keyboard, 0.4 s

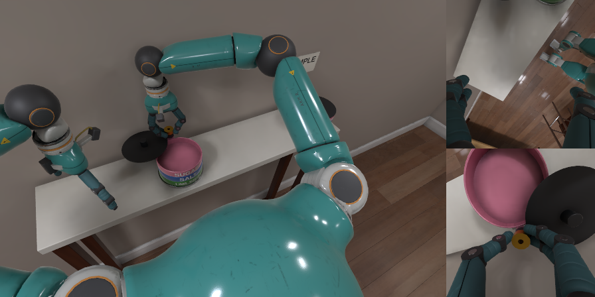R -139 543 547, 8 100 0, -98 8 -19, 20, tips 0 -20 145, 12 13 145, -12 20 147. L -290 500 307, 0 100 -1, 85 0 -53, 126, tips 0 88 137, 12 -87 138, -12 -87 138. Base. Camera 651, 4 75 66, 100 -6 0

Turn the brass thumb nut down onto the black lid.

R> r3 z10 thumb 0 -9 1 index 0 7 1 middle 0 9 1 B 1 0 0.0
